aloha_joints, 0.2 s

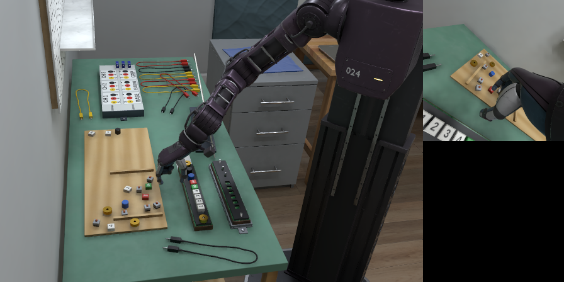R joints -13 43 -4 106 7 -69 67, 376 -385 86, -1 1 -100, 70 -71 -2, 30, tips 13 8 105, 12 65 105, 5 36 62, -9 34 56, -18 33 50. Torso joints 775. Base. Camera 1223 226 896, -73 -42 -54, -54 84 7
[-0.230, 0.746, -0.076, 1.847, 0.127, -1.201, 1.161, 0.38, 0.013, 0.008, 0.105, 0.012, 0.065, 0.105, 0.005, 0.036, 0.062, -0.009, 0.034, 0.056, -0.018, 0.033, 0.050, 0.775, 0.000, 0.000, 0.000]

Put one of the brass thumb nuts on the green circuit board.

[-0.043, 0.763, -0.117, 1.613, 0.210, -1.109, 1.049, 0.37, 0.013, 0.009, 0.104, 0.013, 0.060, 0.105, 0.005, 0.036, 0.062, -0.009, 0.034, 0.056, -0.018, 0.033, 0.050, 0.775, 0.000, 0.000, 0.000]
